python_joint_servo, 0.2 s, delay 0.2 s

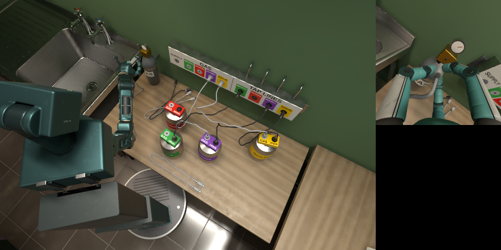R joints 11 18 98 25 -50 72, 679 -138 290, 79 -53 -32, -51 -85 13, 12, tips 0 -13 149, 15 9 150, -11 6 149. Torso joints 728. Base. Camera -214 -284 1293, 40 -6 -91, -19 -98 -2
arm.servo_j([0.199, 0.312, 1.718, 0.441, -0.865, 1.265])
arm.gripper.move(0.012)
arm.move_thumb(0.000, -0.013, 0.149)
arm.move_index(0.015, 0.009, 0.150)
arm.move_middle(-0.011, 0.006, 0.149)
torso.move(0.728)
base.move(0.000, 0.000, 0.000)

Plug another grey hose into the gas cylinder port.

arm.servo_j([0.181, 0.316, 1.634, 0.384, -0.702, 1.228])
arm.gripper.move(0.023)
arm.move_thumb(0.000, 0.012, 0.132)
arm.move_index(-0.019, -0.011, 0.122)
arm.move_middle(0.022, -0.013, 0.120)
